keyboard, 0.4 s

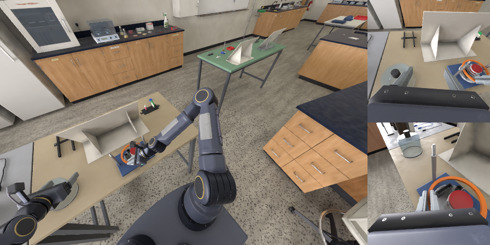R -302 665 290, -78 61 -13, -15 1 99, 7. L -503 543 157, -32 57 76, 92 0 39, 81. Base. Head -37 49. Camera 742, 0 75 66, 100 0 0

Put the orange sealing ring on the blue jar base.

R> f15 s1 x7
